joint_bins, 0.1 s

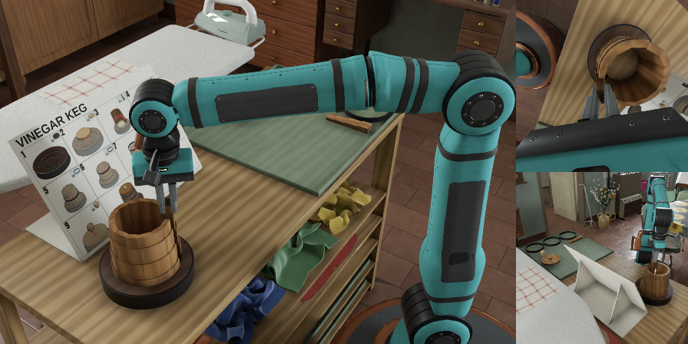R joints -38 0 98 0 82 81, 526 365 177, 0 -1 -100, 68 73 -1, 10. Camera -172 965 938, 49 -63 -60, -79 -62 0

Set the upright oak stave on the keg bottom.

128 128 129 130 126 127 0
